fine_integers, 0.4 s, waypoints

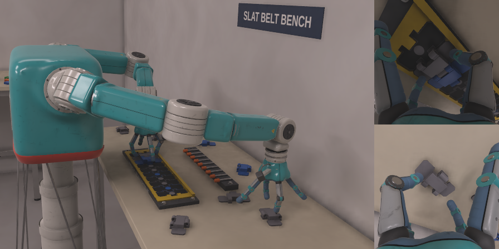R 531 -466 49, 0 0 -100, 21 98 0, 62, tips 0 -38 123, 94 0 111, 0 37 123, -94 0 111. L 316 42 35, 0 0 -100, 100 -1 0, 62, tips 0 37 123, 89 0 114, 0 -38 123, -89 0 114. Base. Camera -88 -1376 586, 35 89 -29, 93 -36 3
53088,-46636,4860,3309,31203,55,6166,0,-3795,12295,9358,0,11089,0,3711,12309,-9361,0,11086,31600,4191,3454,22256,22095,10,6151,0,3673,12261,8938,0,11423,0,-3818,12299,-8922,0,11396,0,0,0

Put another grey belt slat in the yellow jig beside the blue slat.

53093,-46636,4859,3309,31203,56,6182,0,-3733,12336,9667,0,10810,0,3723,12349,-9668,0,10808,32273,5585,5782,22305,22059,-5,6187,0,3687,12251,9554,0,10925,0,-3817,12301,-9579,0,10893,1,0,0
